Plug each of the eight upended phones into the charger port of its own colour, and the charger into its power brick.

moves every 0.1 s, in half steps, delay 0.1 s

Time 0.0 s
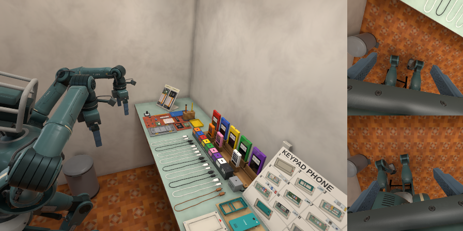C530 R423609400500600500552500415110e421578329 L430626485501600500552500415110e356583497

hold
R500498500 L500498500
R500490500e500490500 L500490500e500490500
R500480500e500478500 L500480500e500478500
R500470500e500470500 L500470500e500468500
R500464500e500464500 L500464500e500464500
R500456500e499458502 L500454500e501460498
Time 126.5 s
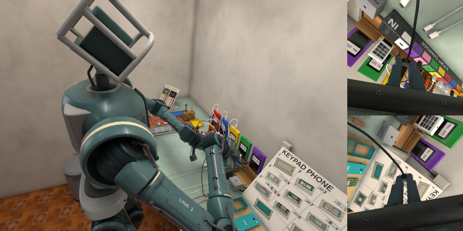C530 R572637399567571523533444576009e527621316 L551655440564571528428543555015e475623488

R515476530557562519500 L499432534439436473500
R513484536557562519500 L501434534439436473500
R511488542558560517500 L501442528439436475500
R510492546558560517500 L502456520439436475500
R510492546557562519500 L503490503441436476500
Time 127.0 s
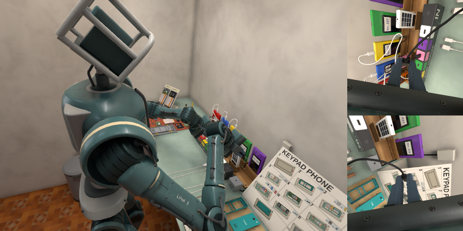C530 R576631409567571523571430507009e523630334 L551637448566571525434570473015e470630486

R508494545557562519500 L505526485439436475500
R508494545558562517500 L507552473439436475500
R510492546558562517500 L508564465438438477500
R510492546559562520500 L508568463438438477500
R510494546557560519500 L508568465438438477500
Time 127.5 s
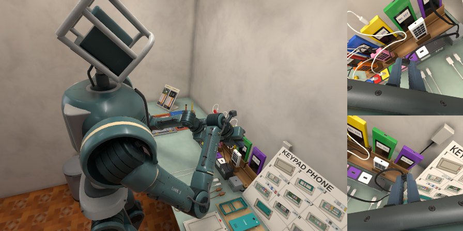C530 R579629422567571523563461433009e515634355 L553648442566571523485543411015e461644466

R515498543550554515500 L513564468444442479500
R523500539542546512500 L518558477451450484500
R534506530529528508500 L532546492466468489500
R543512523513514504500 L543532504483484494500
R537514515 L537520508494494498500
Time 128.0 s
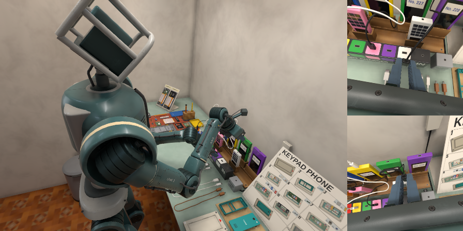C530 R584629431567571523534499406009e510632367 L558662437567571522529502404015e456649452

R525508508 L525510506
R509504503 L513502504
hold
R500500500
hold
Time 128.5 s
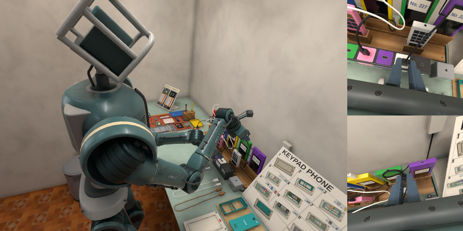C530 R590631434567571523532500405009e512630369 L564665438567571522532499405015e459648451

hold
L501512503499498497500
L506522506
L512520508499498497500e504498508
L518512508499498497500
L513510504
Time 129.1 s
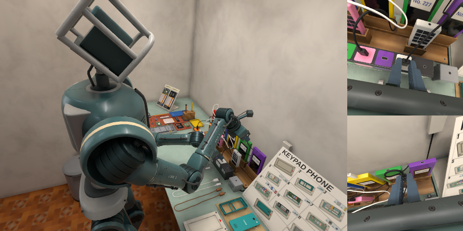C530 R590631434567571523532500405009e513630369 L566669440568570522533498406015e459648452

L506510502
L499514502499500502500
L497524501499500504500
L495530503500500506500
L493538502499500510500
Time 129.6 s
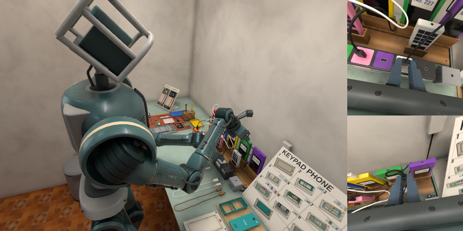C530 R589631433567571523532500405009e513630369 L567671440568569522533498406015e460647452

L491542501498498512500
L491544501
L496522501498500506500
L500508500499502502500
L500504500500500500500
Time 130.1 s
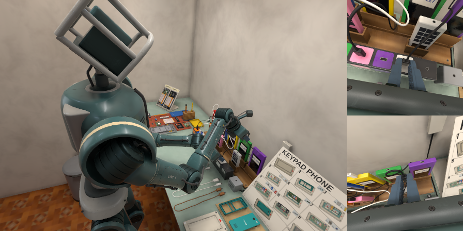C530 R590631433567571523532500405009e512630369 L567672440568570523534498406015e460648452

hold
hold
hold
L498512499499500504500
L496520501497500508500
L493530502499500510500
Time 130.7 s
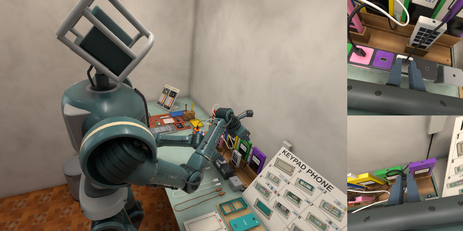C530 R590631433567571523532500405009e513630369 L567672440568570523534498406015e460648452

L491538503498500512500
L489544503497500514500
L487546502
L493528502497500508500
L500508500499500502500
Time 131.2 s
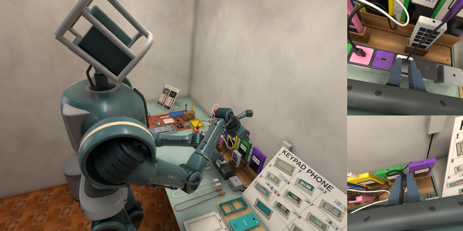C530 R589631433567571523532500405009e512630369 L567672440568570522533498406015e460647452

L500504500500500500500
hold
hold
hold
L500504500500500500511
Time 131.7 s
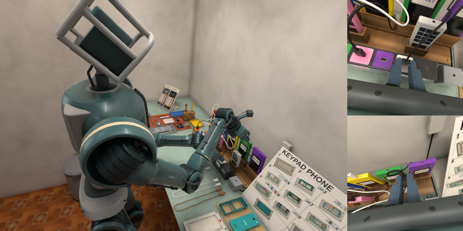C530 R590631433567571523532500405009e513630369 L567672440568570522533498406015e460648452

hold
hold
hold
L498498499
L491488497
L481476494
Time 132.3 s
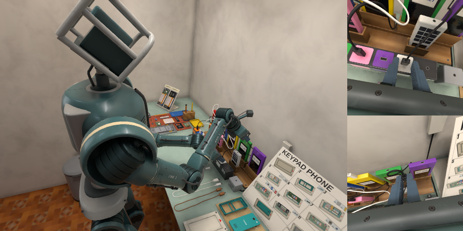C530 R590631434567571523532500405009e513630369 L567671440568570522533498406026e459648452

L470462490
L461448491e483504507
L455434508
R497502501 L451426528
R489508503 L447418544
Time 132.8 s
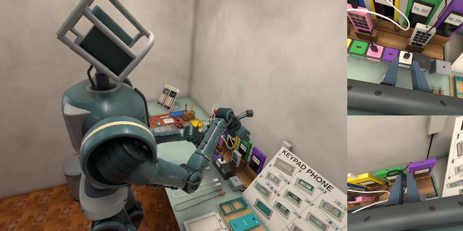C530 R590631434567571523532500405009e512630369 L555656441568570522533498406026e454649454

R473516504 L446412554
R451532507 L446410556
R435546510 L448412554
R446546511 L457428547
R470540513 L470448534
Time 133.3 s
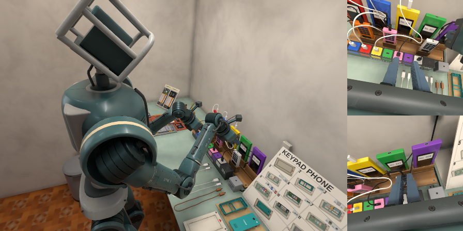C530 R578639435567571523532500405009e506635368 L542635454569569522533497406026e453648461

R504532514 L485474518
R529524514 L498492506
R532514511
R521508507
R509502503
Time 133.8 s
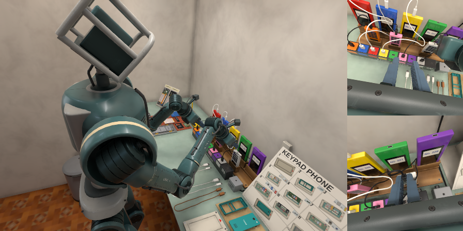C530 R581646439567571522531500405009e504636369 L539630457568570522533498406026e455647464

hold
L500500500
hold
R500502500
R500510500503500499500
R503520499503500497500
R506520500503498497500
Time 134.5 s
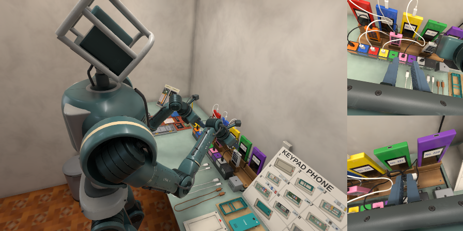C530 R582648439567570523532501405009e505636368 L539630457568570522533498406026e455647463

R512516502
R519510506
R521502507
hold
R498498499
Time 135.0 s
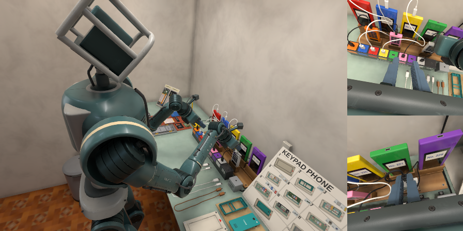C530 R586651440568569524532502405009e506635368 L539630457568570522533498406026e455647463

R494500498
R496504499
R498510499
R499512497499500502500
R499514497
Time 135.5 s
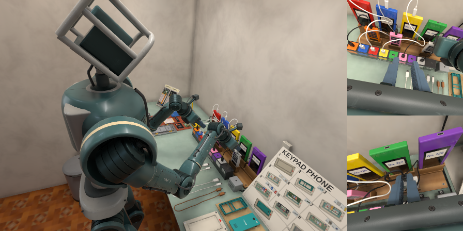C530 R585652440568569525533502405009e505636368 L539630457568570522533498406026e455647463

R499514497499502504500
R499514497
R501510498
hold
hold
R501516498
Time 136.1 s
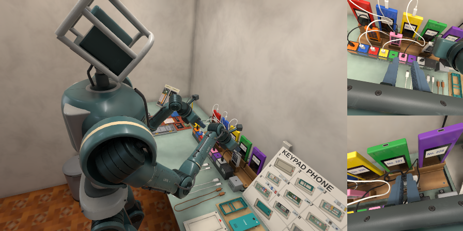C530 R585653440567570524532502405009e505636368 L539630457568570522533498406026e455647463

R499522496497500503500
R497528495496500505500
R497536495496500507500
R498542493494502511500
R498536493
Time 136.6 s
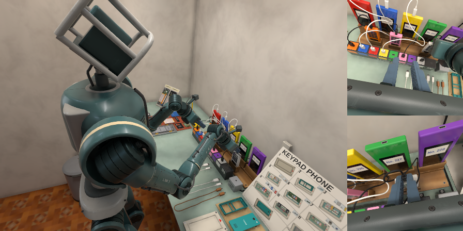C530 R585654440567570524532502405009e505636368 L539630457568570522533498406026e454647463

R499522496499500504500
R502506501500500500500
R504502501500500500500
hold
hold
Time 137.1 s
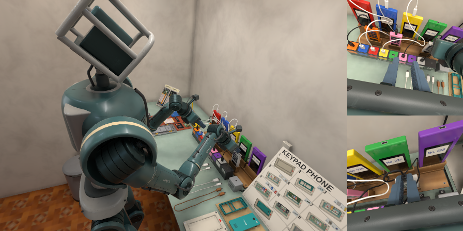C530 R585654440568569524532502405009e504636368 L539630457568570522533498406026e455647463

R502500501501500498517
hold
R500500500
hold
L497500501
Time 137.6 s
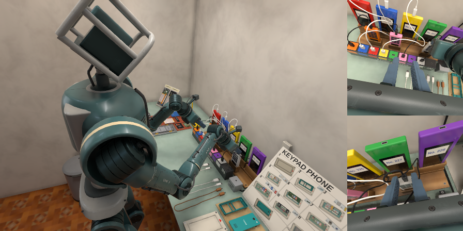C530 R585655440568569525532502405026e504636368 L539630457568570522533498406026e455647463

R494492498 L490500505
R485482495 L478500508502500501494
R472466490 L468504508506506502500
R461456485496496501500 L463510504515516505500e463500534
R454460478483482494500e500512475 L477520488532532511500
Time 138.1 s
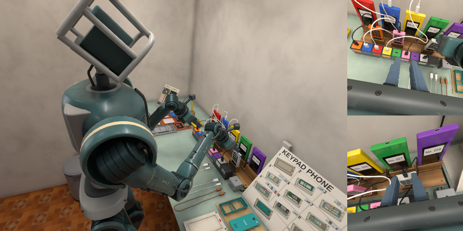C530 R581649438568569525533502406026e503638367 L534630459568570522530501405020e451648465

R450472473468466489500 L496528469547548516500
R450486466453452484500 L508534456556558521500
R449496464441442480492 L514536452560562522500
R449502464435436478500 L515538450561564520500
R451502463435434480500 L515538450561564520500
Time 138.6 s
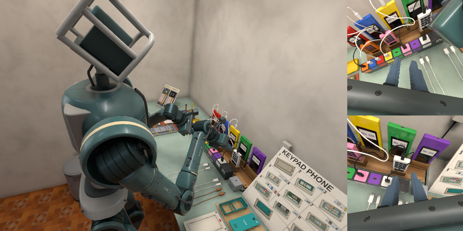C530 R567644430568569524563461433020e505641355 L534639449568570523479548415020e450643478

R464506456435434480500 L516538451562564523500
R480512451436434478500 L516538451562564523500
R499518445436434478500 L515538450560564522500
R513520441435434480500 L515536450560564522500
R518522441437436481500e547450417 L516536451560566522500
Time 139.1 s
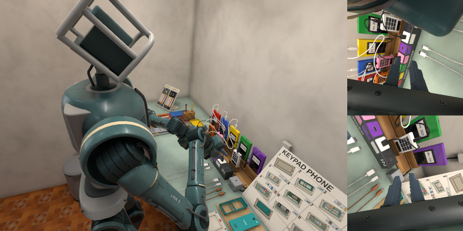C530 R561647415568570524566428523018e518635331 L539650433567570523430570491020e465635482

R518522441437436479500e540446418 L516538451560566522500
R518520441437434479500e530448423 L515538450561564520500
R516520440437434481500e523446430 L514536452561564520500
R515520442437436481500 L516536453560564522500
R517522442437436481500 L515538454560564522500
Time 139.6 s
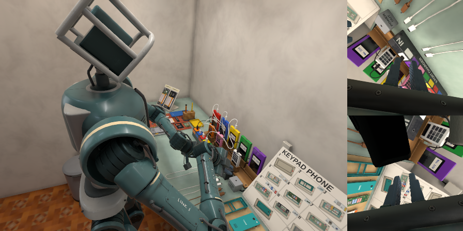C530 R566653398567570523517455588018e526620310 L543660420567570523437537569020e480626478

R517522442439436482500 L514544465554558520500
R516518446445440482500 L516552478545550517500
R509514461458456486500 L515560492528532511500
R506508475473474491500 L512562502513516506500
R504504489487488496500 L508550503
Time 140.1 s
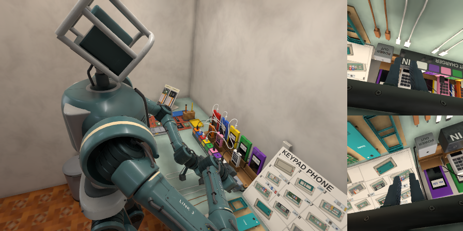C530 R569658386567570523470498595018e527609299 L547675415567571523467500594020e486623472

R501500496496496501500 L506530502500502500500
R500500500 L504514501
L502504501500500500500
L500500500
hold
L502502501
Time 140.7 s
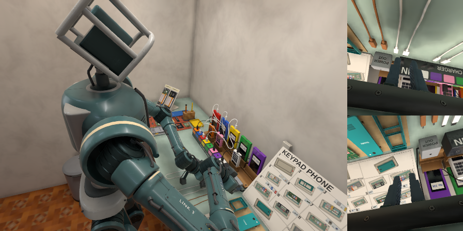C530 R570658386567571523468500595018e527608299 L548679415567571523468500595020e485624472

L509510505
L518522508
L524532510
L528534510
L525528508
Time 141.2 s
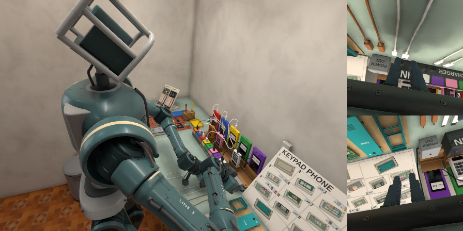C530 R570658386567571523468500595018e527609299 L552684417567571523468500595020e485625471

L520522509
L515516507
L511512504
hold
L504504501500498500481
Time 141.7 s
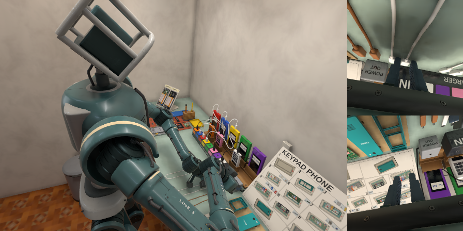C530 R569658386567571523468500595018e527609299 L557689418567571523468500595020e486625468

hold
hold
hold
hold
hold
L500494506
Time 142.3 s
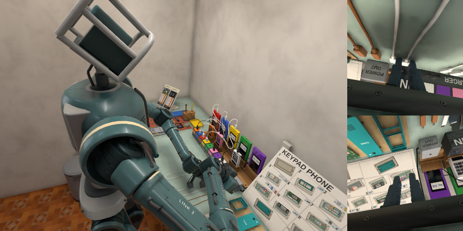C530 R570658386567571523468500595018e527609299 L557689418567571523467500594015e486626468

R499500502 L496482511
R490504511 L487464521
R477508526 L475452536
R459518547 L462448557
R442524565 L449452576
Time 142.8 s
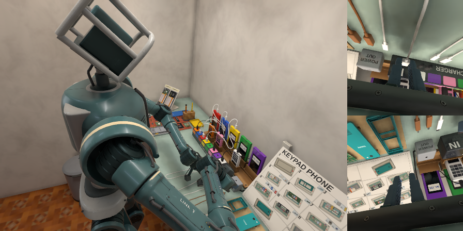C530 R566659390567571523468500595018e527610301 L553681424567571523467500594015e485623475

R433528575501500498500 L442456586e455464597
R433530575 L439458589500500500500
R447538564 L439460589
R465544547 L445462583
R489552528 L459472560
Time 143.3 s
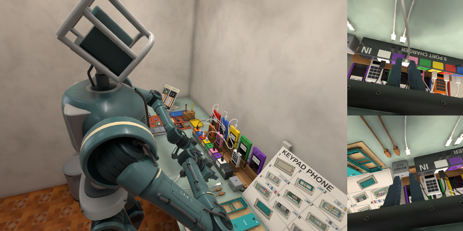C530 R549670409567570522468500595018e526625323 L536668450567571523467500594015e467611504

R506554513 L473482537
R509544503 L487492519
R506526502
R504512501
hold
